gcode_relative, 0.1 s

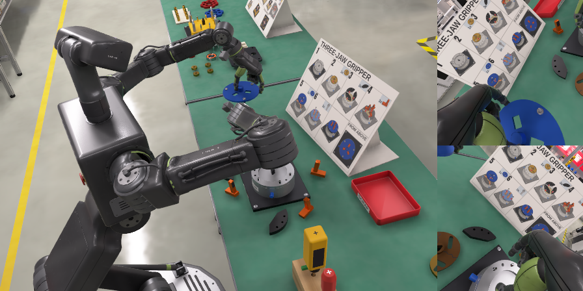R 475 -61 103, 0 1 -100, 99 12 0, 33, tips 15 14 124, 15 79 126, 6 44 74, -10 41 65, -21 39 59. L 563 231 152, -14 9 -99, -80 57 16, 48, tips 15 -4 125, 15 -90 126, 6 -45 63, -10 -43 56, -22 -42 51. Base. Camera -41 -980 1003, 27 73 -63, 89 -44 -12

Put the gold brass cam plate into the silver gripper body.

T1 G91 G1 X4.1 Y-22.1 Z-1.4 A0.1 B0.0 C-1.2 S32.5
T2 G91 G1 X0.0 Y0.0 Z0.0 A0.0 B0.0 C0.0 S33.5
